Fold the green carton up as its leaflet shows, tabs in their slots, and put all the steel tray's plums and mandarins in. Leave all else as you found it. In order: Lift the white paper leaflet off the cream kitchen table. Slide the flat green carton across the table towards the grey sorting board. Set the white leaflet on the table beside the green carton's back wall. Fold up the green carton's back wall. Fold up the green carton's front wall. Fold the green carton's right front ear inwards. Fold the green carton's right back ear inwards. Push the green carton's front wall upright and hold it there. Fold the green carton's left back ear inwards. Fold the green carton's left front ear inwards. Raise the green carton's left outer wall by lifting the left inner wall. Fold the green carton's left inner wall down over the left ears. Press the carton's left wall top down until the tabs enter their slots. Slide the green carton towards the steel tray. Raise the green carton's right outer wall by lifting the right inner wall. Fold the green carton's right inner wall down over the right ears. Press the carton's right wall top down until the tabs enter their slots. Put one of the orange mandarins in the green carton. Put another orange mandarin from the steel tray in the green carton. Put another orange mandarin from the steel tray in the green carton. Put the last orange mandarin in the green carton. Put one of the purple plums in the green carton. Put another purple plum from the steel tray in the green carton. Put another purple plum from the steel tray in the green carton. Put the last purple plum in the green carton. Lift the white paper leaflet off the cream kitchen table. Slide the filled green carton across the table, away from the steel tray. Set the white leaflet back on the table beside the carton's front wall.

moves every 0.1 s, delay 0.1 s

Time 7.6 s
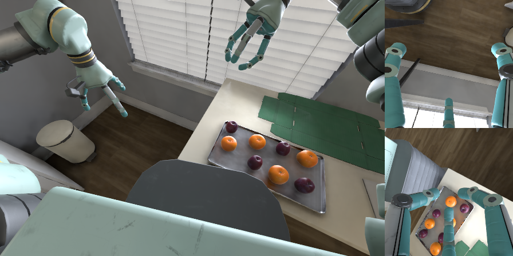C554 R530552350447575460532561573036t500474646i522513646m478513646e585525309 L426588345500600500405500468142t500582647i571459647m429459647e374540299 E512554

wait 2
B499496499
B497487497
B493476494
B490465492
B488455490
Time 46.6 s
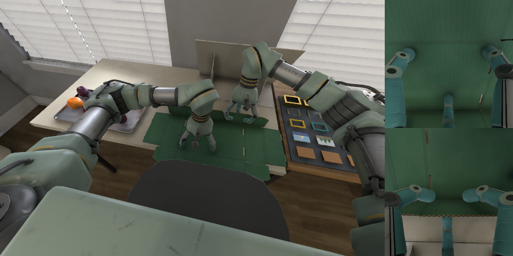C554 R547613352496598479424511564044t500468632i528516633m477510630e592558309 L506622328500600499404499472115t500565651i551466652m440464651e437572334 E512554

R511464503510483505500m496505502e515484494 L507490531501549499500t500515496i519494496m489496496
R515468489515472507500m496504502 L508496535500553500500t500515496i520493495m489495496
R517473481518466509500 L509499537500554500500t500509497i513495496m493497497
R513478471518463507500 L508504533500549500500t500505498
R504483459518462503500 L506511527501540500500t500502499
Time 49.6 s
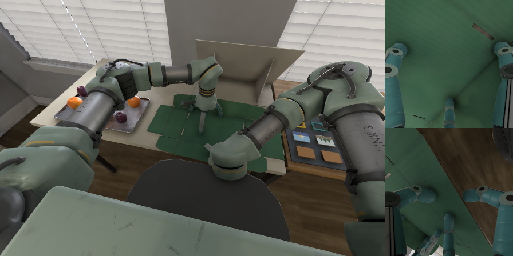C553 R527629311510590541405521476048t500468632i528516633m473515632e577549316 L512625359501600499426501568142t500585646i570459647m428461647e445562338 E512554

R503485515m498501501 Lm497500498
R504478514498500500500i499500500m499500500 Lt500492502m497500498
R509474514496500501500 Li500502500
R514472514493500502500i496497498 Lt500492503
R520474516491500503500i492494497 Lt500492503
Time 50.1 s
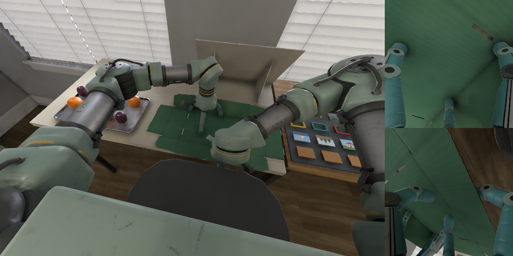C553 R529623316510592539405520476054t500468633i534522635m472516633e583544314 L512625359500600499426501567142t500584645i570459647m428459646e445562338 E512554

R524476518489500503500i490492496 Lt500491503m498500499
R527481521488500503500i489490495 Lt500491503i501504500m500500499
R527485524489500503500i489488494e538489478 Li501504500m500499500
R525491527491499503500i488488493e531493481 Li502505500
R522495530493499502500t500499501i489488494 Lt500490504m501500501
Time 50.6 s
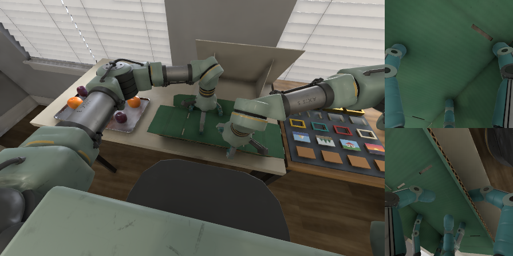C553 R539616324506597524404512473051t500468633i530520633m472516633e601539305 L512626359500600500425500567142t500583646i570458646m427459646e445562338 E512554

R518502533i491488494 Li502505501
R513506533i492489495
R508507525t500500499 Li502506502m501500501
R504503513500500500500t500501499i493493497 Lt500489504i502506501
R498494493t500501499i495496499 Lm501500501
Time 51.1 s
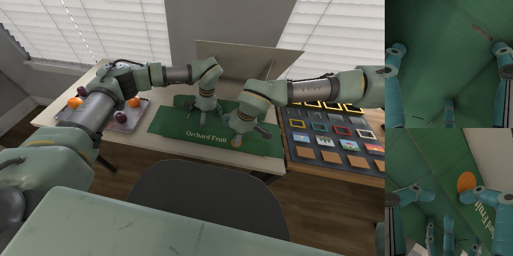C553 R543618334505598520405510472046t500467633i524511629m472516633e604539303 L512626359500600500425500566142t500583646i571458647m428459646e445562338 E512554

R494486476i497498500
R490485462i499500501
R489487456i501502502
R489481459i503503503e497486500 Lt500488503i501506501m501501500
R491473467i504504503e495481499
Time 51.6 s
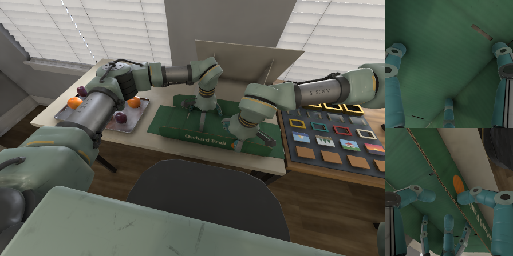C553 R540613321504598521405510472044t500468633i523511630m472516633e604536302 L512626359500600500425500566142t500583646i571458646m428459647e445562338 E512554

R494475480i504504502e497481498 Li501507501m502501500
R497485489i503504501 Lt500488504
hold
hold
Ri501501500 Lt500487504m502502502
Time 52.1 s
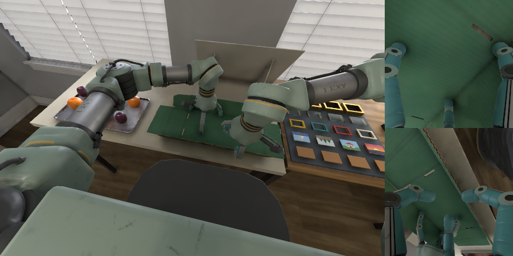C553 R539607316505598521405510472048t500468633i527516632m472516633e604531302 L512626359500600500425500566142t500583646i571458646m428458646e445562338 E512554

Li501507501
Lm503502502
Lt500487505
R498500501 Lt500486505i501508502
L496518494500500500500
hold
Lm503503502
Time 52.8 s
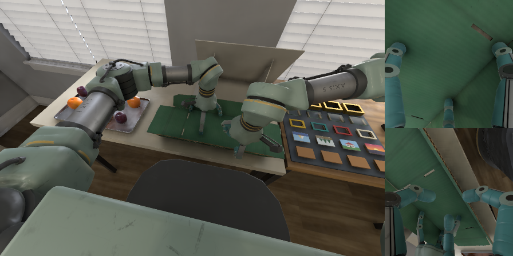C553 R539607316505598521405510472048t500468633i528516632m472516633e603531302 L512626359500600500425500566142t500583647i571459647m429458646e445562338 E512554

Li500508501
Lt500486504
hold
R504497497498504506500t500497503i503501503m498501503 Li500508501
R513493490496509516500
R521489484493515526500t500495505i504502506m496502506
R527487480492518533500t500497503 Li500509501
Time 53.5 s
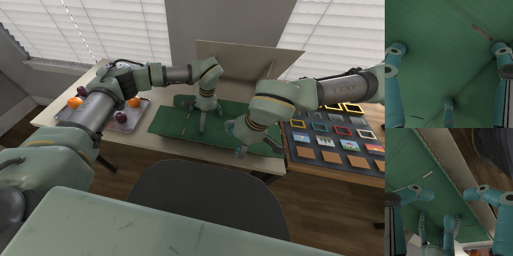C553 R542605314493598517402497480054t500465636i531517636m469517636e614536295 L512626359500600500425500566142t500582647i572458646m429458647e446562338 E512554

R530486479491519535500t500496504i504503506m496503506 Lm503504502
R531486479491519536500t500496504 Li499509502
R530490480491519535500t500495506i504503506m496503506
R529498481492518533500t500496505e540528408 L495518494
R524513485493515526500t500497504i504502504m496502504e527523425
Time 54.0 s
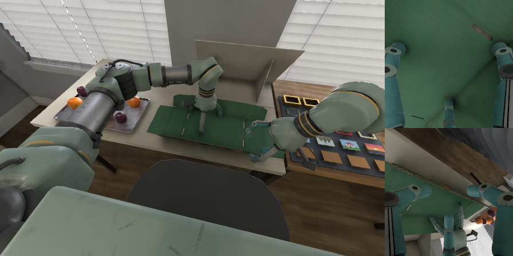C553 R552601306451586512414450508069t500458644i537521644m463522644e639551260 L512626359500600500425500566142t500583646i572459646m429459647e445562338 E512554

R515532491496510517500t500497502e513520454 Lm504504501
R507535504t500495501i504502501m496502501e502517486
R502522522 Li499509502m504503501
R500503537t500494501i504502501m496502501
R496491546m497502500
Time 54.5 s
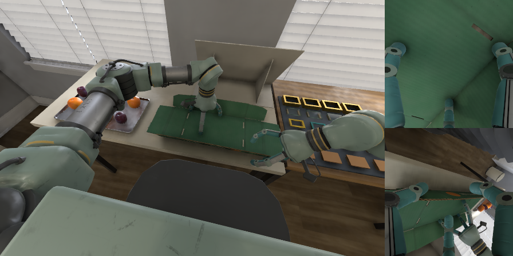C553 R556610309439578513423438517080t500452646i541524646m459524646e641557253 L512626359500600500425500566142t500583646i572459646m428459646e445562338 E512554

R489487547t500494500i505503500m495503500
R479487545t500495500 Li498509503m504503503
R469488538t500493500i505503500m495503500
R459491530 Lm505504503
R453493519t500494500i505503500m495503500
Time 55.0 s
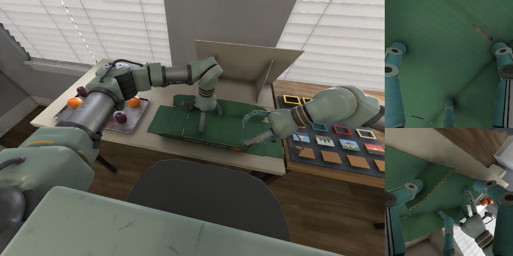C553 R548605326440579513423438517095t500442647i547527647m453527647e634556270 L512626359500600500425500566142t500582647i571459647m429459647e445562338 E512554

R449496508t500496500m497502500
R456497500t500494500i505503500m496502500e479500531
R469497498i503502500
R491489500t500496500i504502500m495503500 Li497509502
R512476504 Lt500487504
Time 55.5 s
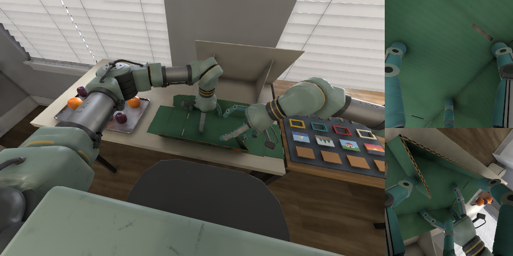C553 R533604327440579513423438517109t500434646i553530647m448530647e627556281 L512626359500600500425500566142t500582647i571459647m429459647e445562338 E512554

R529464509t500497499i505503500m495503500
R540457513
R542464524501500500500t500497500i505503500m496502500
R539478541502500499500t500500501m497502500
R534492557503500499500t500498501i504502500m495503500 Li497510503
